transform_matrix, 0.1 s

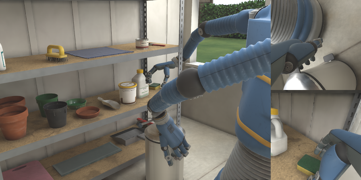R 562 -938 504, 32 32 -89, 93 -26 25, 88, tips 26 18 198, 37 132 200, 7 132 199, -22 132 193. L 490 -246 311, 13 -58 -80, 79 -43 44, 0, tips 106 -152 127, 41 -130 167, 9 -135 177, -24 -126 169. Camera 524 1025 1068, 10 -95 -30, -99 -10 -3
right matrix: 0.150 0.934 0.325 0.562 0.910 -0.259 0.325 -0.938 0.387 0.247 -0.888 0.504; gripper: 0.088; thumb: 0.026 0.018 0.198; index: 0.037 0.132 0.200; middle: 0.007 0.132 0.199; ring: -0.022 0.132 0.193
left matrix: 0.599 0.790 0.128 0.490 0.690 -0.429 -0.584 -0.246 -0.407 0.438 -0.802 0.311; gripper: 0.000; thumb: 0.106 -0.152 0.127; index: 0.041 -0.130 0.167; middle: 0.009 -0.135 0.177; ring: -0.024 -0.126 0.169

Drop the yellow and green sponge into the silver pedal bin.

right matrix: 0.155 0.934 0.322 0.562 0.909 -0.262 0.324 -0.938 0.387 0.243 -0.890 0.503; index: 0.037 0.131 0.200; middle: 0.007 0.133 0.199
left matrix: 0.599 0.790 0.127 0.490 0.690 -0.429 -0.583 -0.246 -0.407 0.437 -0.802 0.311; ring: -0.023 -0.127 0.169
